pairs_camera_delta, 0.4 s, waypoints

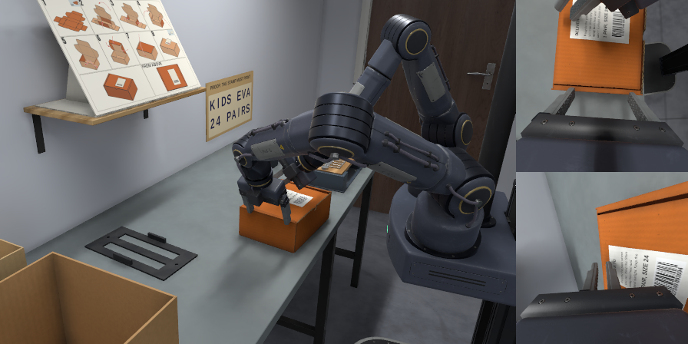R 47 35 1275, -64 49 60, 57 82 -6, 14. L 27 107 1135, 18 72 67, 85 23 -48, 100. Base. Camera 613, 3 -93 -37

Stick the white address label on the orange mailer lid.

R: position x=-1 y=+7 z=+3 rotation rx=+0.0 ry=-0.1 rz=+0.0 | L: position x=+0 y=+10 z=+4 rotation rx=-0.8 ry=+0.0 rz=+0.1 grip=+1 | base forward=+0 left=+0 turn_left=+0.0
